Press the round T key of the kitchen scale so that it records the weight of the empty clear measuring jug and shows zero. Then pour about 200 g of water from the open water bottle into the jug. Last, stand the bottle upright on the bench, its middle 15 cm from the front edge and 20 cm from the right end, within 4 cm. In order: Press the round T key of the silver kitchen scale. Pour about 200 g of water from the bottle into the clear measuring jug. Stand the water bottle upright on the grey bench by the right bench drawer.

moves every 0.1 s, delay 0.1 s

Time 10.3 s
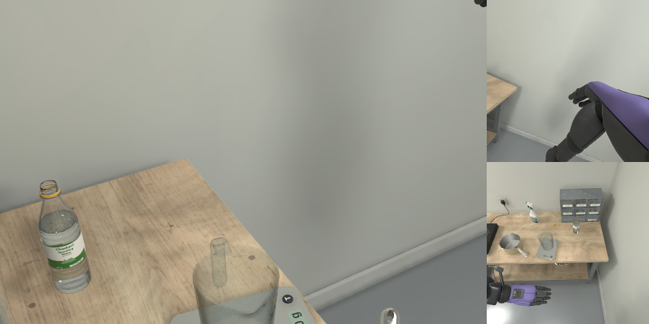C534 R602577466469594513465476591093t515490622i521603619m504605623r487605619l472601598e639605393

hold
B502500502
B507500509
B514500518
B521500527
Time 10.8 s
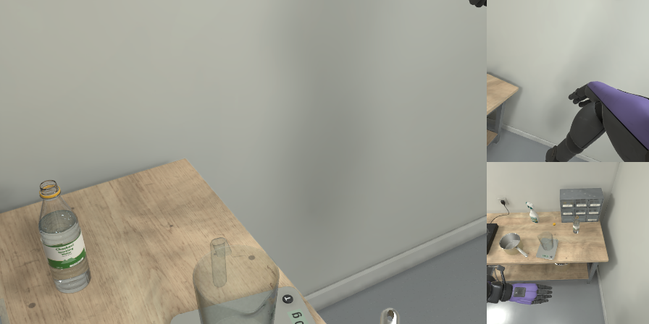C534 R599577466469594512464476590093t515490622i521603619m504605623r487605619l472601598e637605394

B528500535
B535499543
B541497550
B545495557
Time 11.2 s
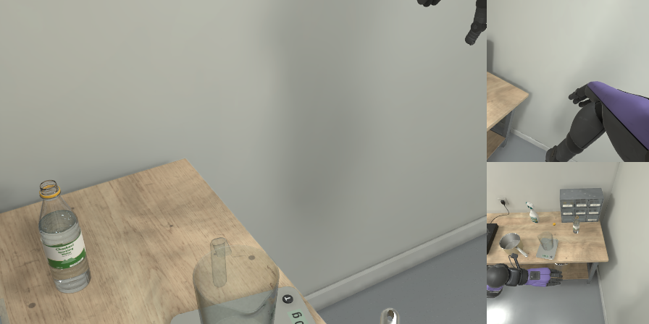C534 R577577468468594509454476586093t515490622i521603619m504605623r487605619l472601598e625605400

B549493564
B553491569
B555487574
B555483578
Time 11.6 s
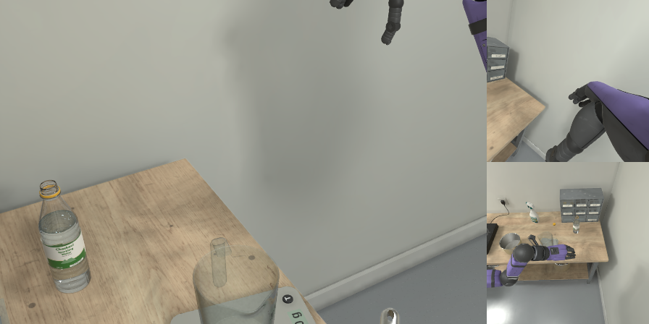C534 R541577467466594502438476575093t515490622i521603619m504605623r487605619l472601598e602605409

B555481581
B554478582
B551474583
B547472584
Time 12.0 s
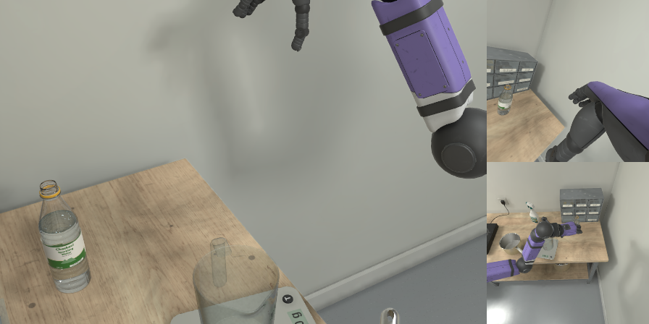C534 R504577458467594494422476558093t515490622i521603619m504605623r487605619l472601598e577605416

B543472583
B539471581
B533471577
B528473574
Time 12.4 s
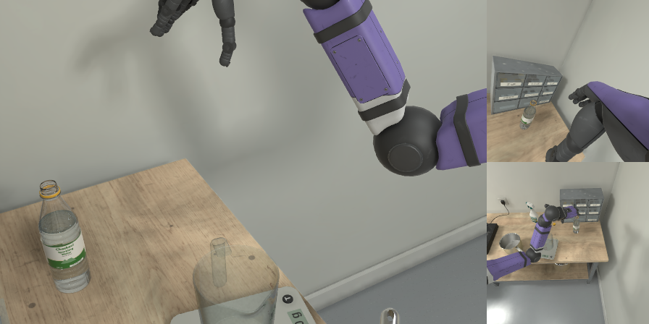C534 R477577441469594486410476537093t515490622i521603619m504605623r487605619l472601598e557605417

B523475569
B519477564
B515480558
B512483551
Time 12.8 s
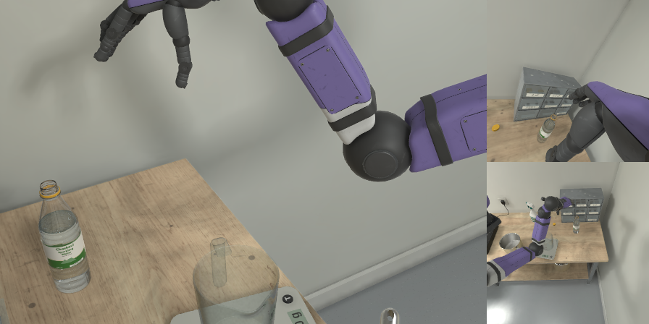C534 R463577421473594481405476519093t515490622i521603619m504605623r487605619l472601598e545605414

B509486543
B506488535
B504491527
B503495518
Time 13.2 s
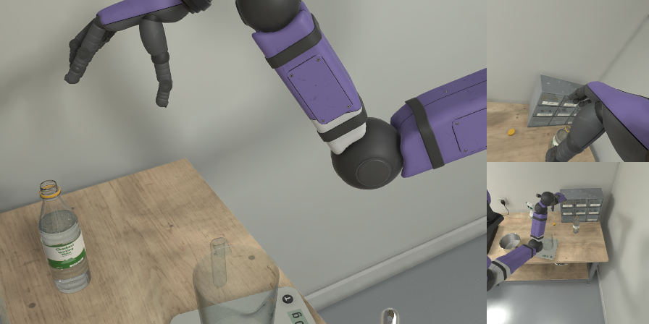C534 R459577407475594477403476507093t515490622i521603619m504605623r487605619l472601598e541605410

B501498509
hold
hold
hold
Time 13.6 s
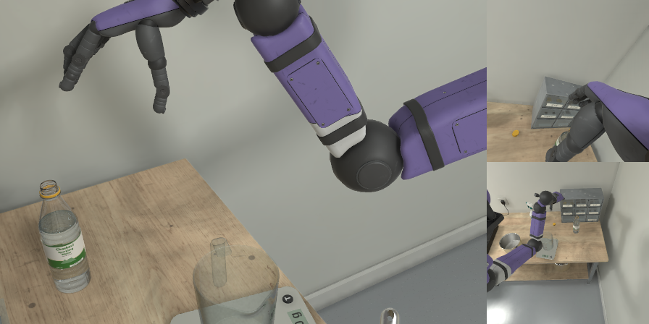C534 R459577404476594477403476504093t515490622i521603619m504605623r487605619l472601598e540605408

hold
Rt501500500i500501500
Rt520507502i501507497m500504499r500501500
Rt548538497i502517492m500515496r499508497l499502499
Rt558568480i504529481m500526490r497521488l495508494
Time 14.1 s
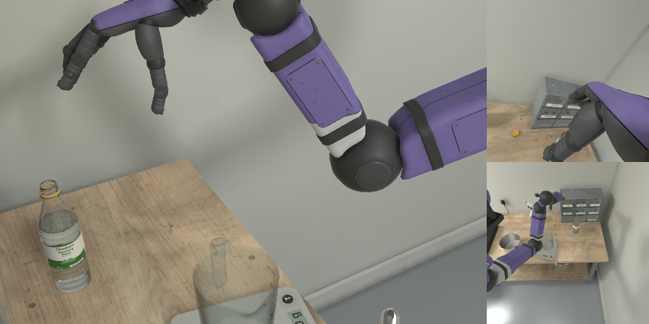C534 R459577404476594477403476505093t526494624i522607617m504607622r487606619l472602598e540605408

Rt536588460i504526480m500531484r496529479l492514489
Rt496581455i503517485m501525484r496527477l491515486
Rt477551470m501513490r498517483l494509490
Rt480522489i500501498m500505495
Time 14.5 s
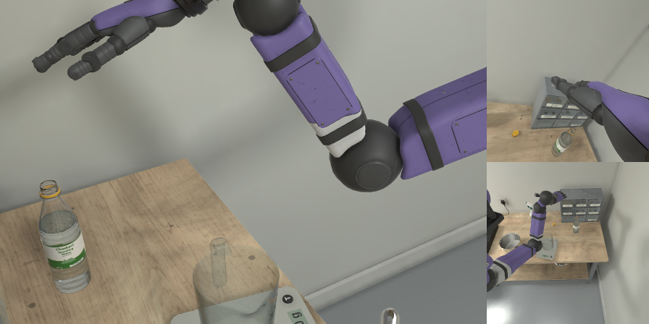C534 R459577404476594477403476505033t572591580i526636597m504642606r483638597l463617586e540605408

Rt492502501i496488511m500493505r500500499
Rt496486509i491460525m499461519r500478518l500493507
Rt488472512i493430524m500415508r503429523l504462520
Rt478460507i496432512m501411484r507404498l513430508
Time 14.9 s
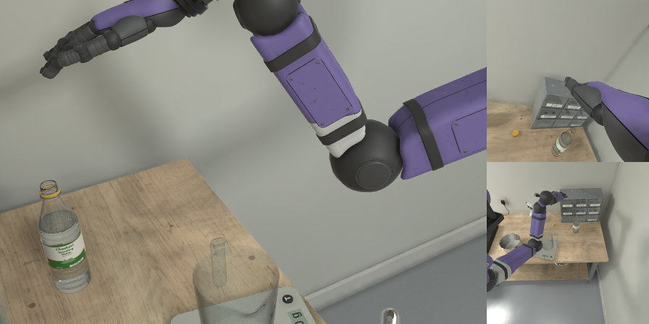C534 R459577404476594477403476505007t555594583i519613615m504620618r483629604l461614588e540605408

Rt470458496i500451499m503435465r508416467l517426482
Rt477469495i501476496m502472472r506456463l510452471
Rt487483495i500492498l507482480
Rt495496496i500497499m500497495r501497492l505497493
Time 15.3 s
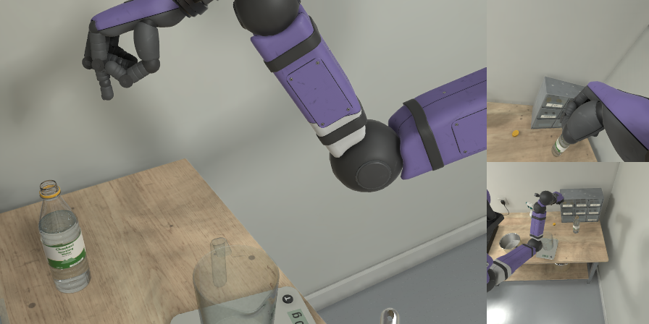C534 R459577404476594477403476505000t526549584i518552620m506538590r491533583l477535578e540605408

Rt498499498l502498495
R500502502t499498498l502499495
R499505507502501500500t498498499i500499500
R498510514504503501500i500498499
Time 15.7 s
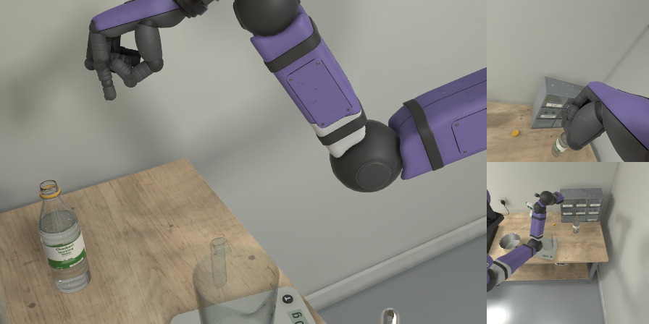C534 R459578404476594477403476505000t523546580i518550619m506536587r492531578l480532571e540605408

R498515520505504502500i500499500
R498520526506505502500
R499524532507506502500
R500528536509507503500i500501500
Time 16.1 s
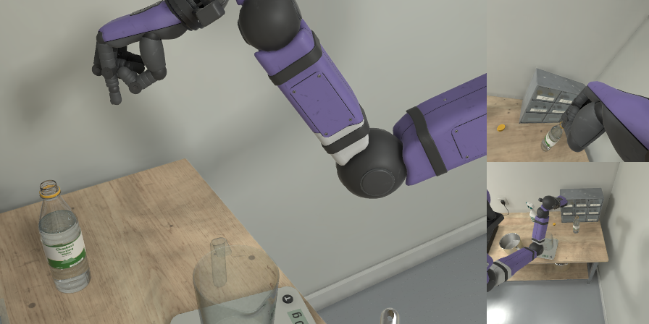C534 R458585414472595486404473509000t522545580i518549619m506536587r492531578l481532571e543610412

R502531539510507504500
R505533541510506504500
R508534541511505504500
R511536539511504505500
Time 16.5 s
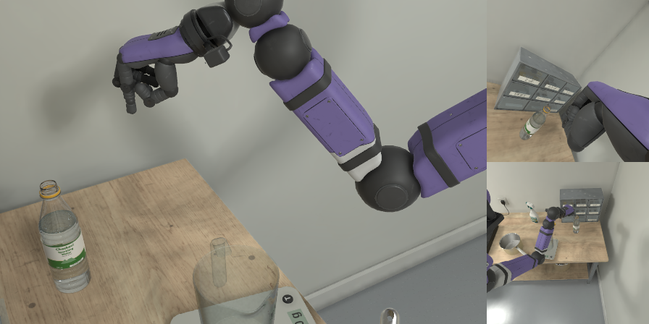C534 R459598432467594503407467513000t522545580i518550619m506536587r492531578l481532571e552622418

R515538535511502505500
R519539530510501505500e541532512
R522540525509499505500e545531511
R526541519508497505500
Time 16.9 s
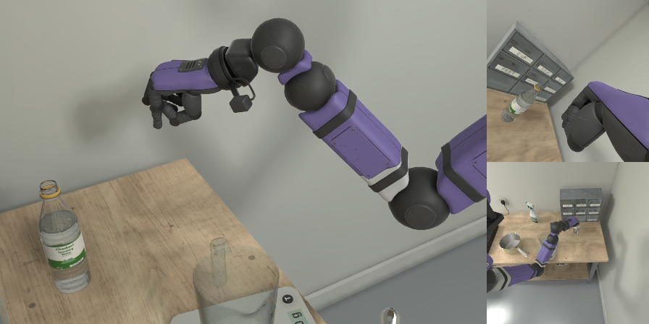C534 R466614447461590519410458510000t522545580i518550619m506536587r492531578l481532571e567635424

R529542508506495504500
R533542501504493503500
R536541494502492503500
R538540487500490502500
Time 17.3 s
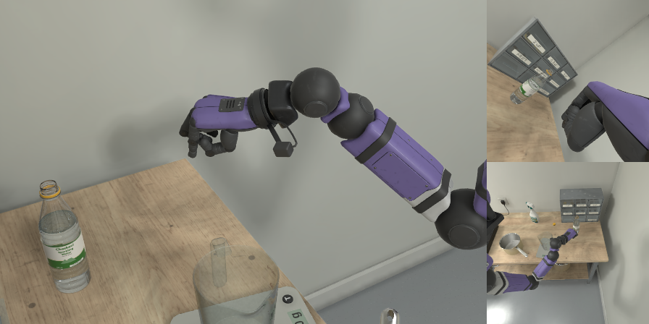C534 R479631450454586523412453499000t522545580i518550619m506536587r492531578l481532571e588647425

R539538481498489501500
R540535477496490500500
R540533472495490499500
R539530470494489499500
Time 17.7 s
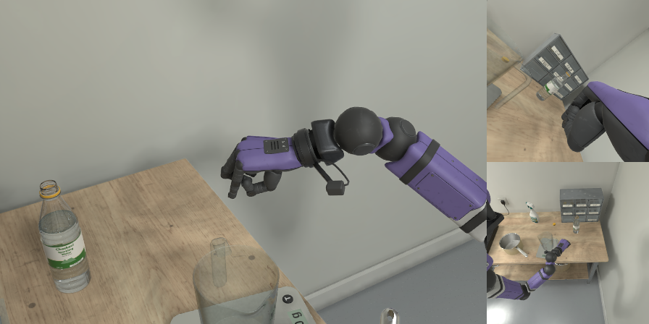C534 R496647440450586513414451488000t522545580i518550619m506536587r492531578l481532571e607653419

R537525470494490499500
R535521470493491498500
R531517471493492497500
R527513476494493498500
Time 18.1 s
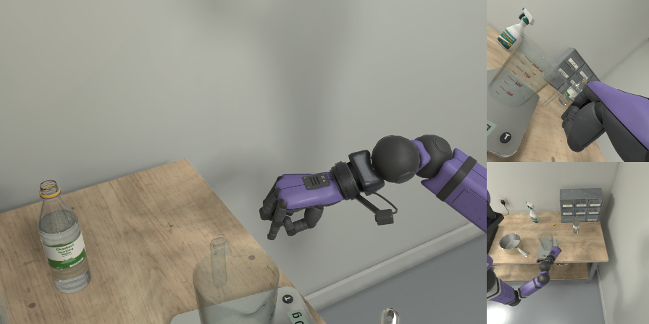C534 R512657426450587498415451480000t522545580i518550619m506536587r492531578l481532571e622655411

R522510480495494498500
R517507484496496499500
R510504490497497499500
R505503495
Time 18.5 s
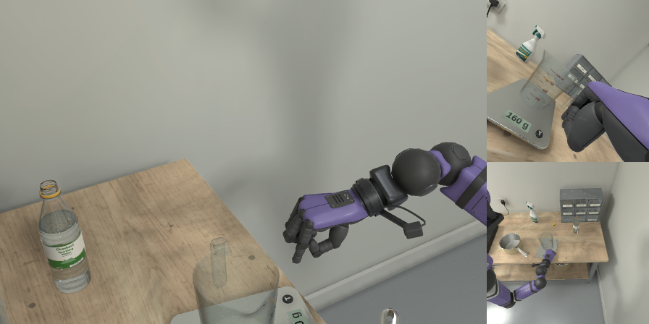C534 R520661418453587488416451477000t522545580i518550619m506536587r492531578l481532571e628654405

hold
R500500499
hold
hold
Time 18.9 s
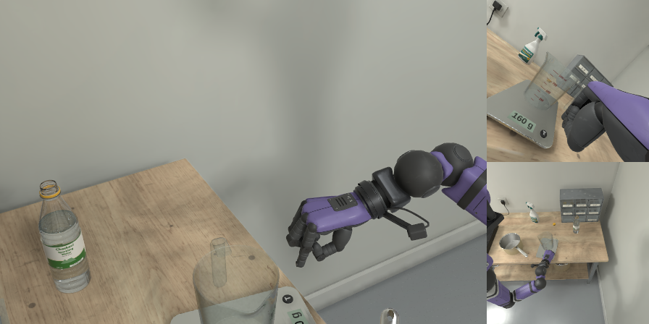C534 R521661417453587487416451477000t522545580i518550619m506536587r492531578l481532571e629654405

R498505500
R497512499
R494522498
R492529497
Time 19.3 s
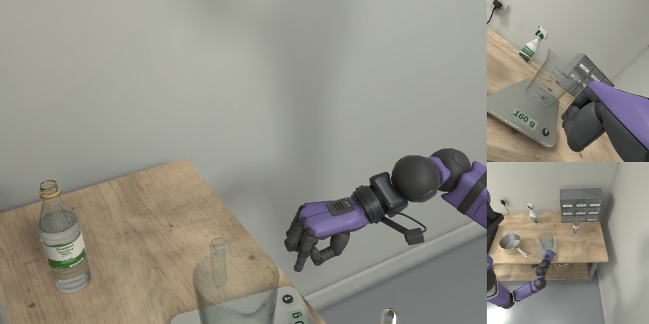C534 R520665417453587487416452477000t522545580i518550619m506536587r492531578l481532571e630654404

R493528498
R495522498
R496517499
R497514499
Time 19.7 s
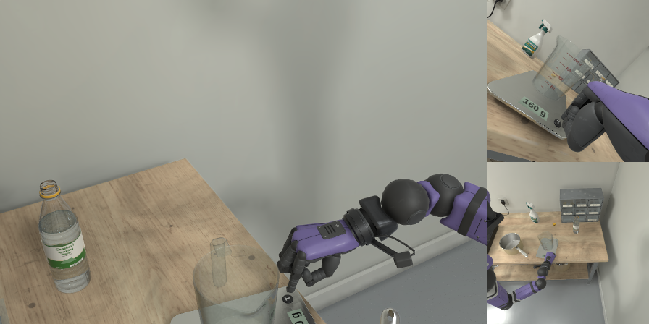C534 R517676416453588487416452477000t522545580i518550619m506536587r492531578l481532571e632654403

R499512500500500500500
R499509500
R499505500
hold
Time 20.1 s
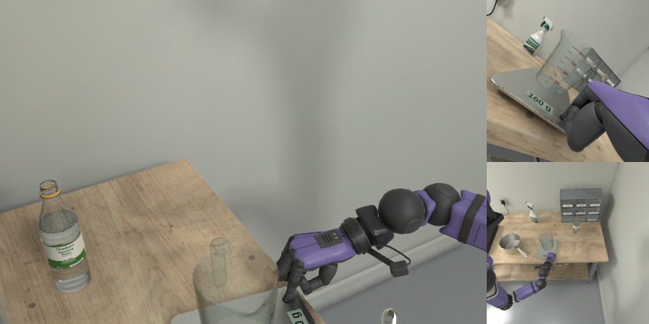C534 R517679416453587487416451476000t522545580i518549619m506536587r492531578l481532571e633654403

hold
R500499501
R500492502
R497480506499501499500
R493469510497503499500
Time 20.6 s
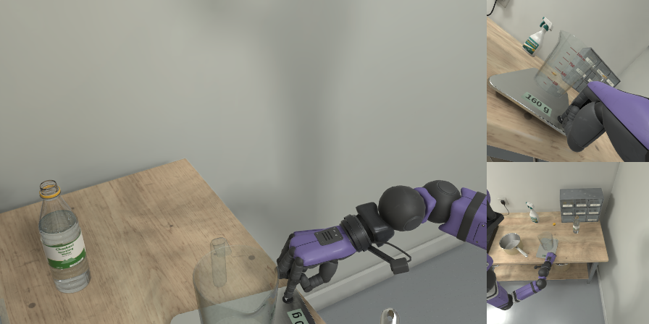C534 R517677416453588487416452477000t522545580i518550619m506536587r492531578l481532571e632654403

R486464514493506499500
R481465515490508498500
R476467517488510497500
R475469518486511497500
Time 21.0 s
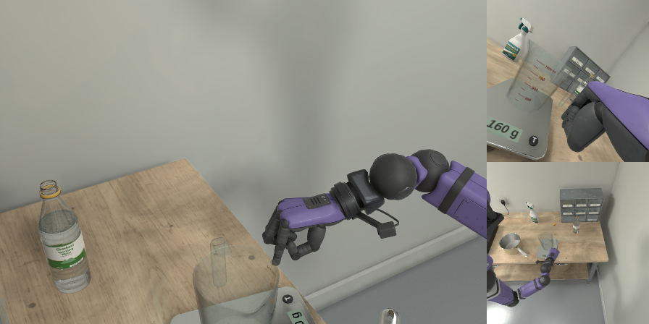C534 R510662422454587481413452490000t522545580i518550619m506536587r492531578l481532571e624655409

R477474517487510497500
R480478514489509497500
R486484509492506498500
R492490506495504499500
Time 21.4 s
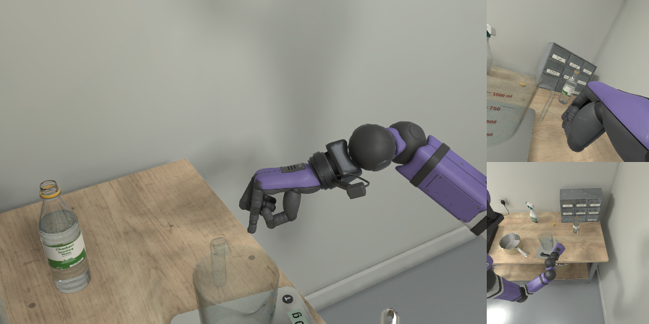C534 R501652428454585472411456511000t522545580i518550619m506536587r492531578l481532571e612654418

R496496503
hold
R500500500
hold
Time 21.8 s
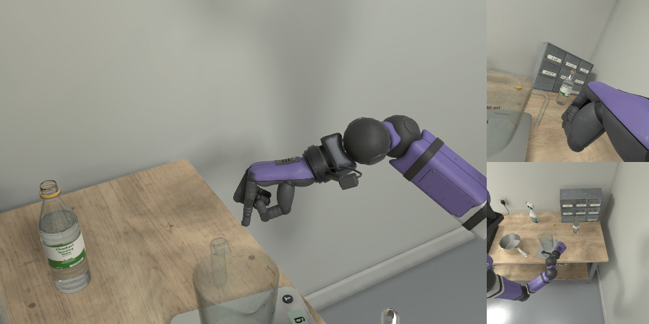C534 R499650429454584471411457515000t522545580i518550619m506536587r492531578l481532571e609653420

B501499500
B504492500
B509479500
B516465500
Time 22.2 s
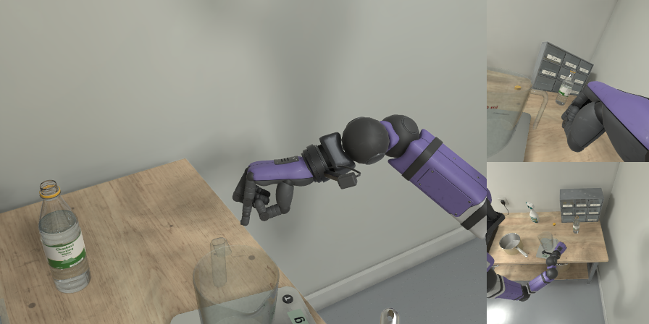C534 R498650431454584471411457515000t522545580i518550619m506536587r492531578l481532571e608653421

B521455499
B522450499
B521451500
B519459500
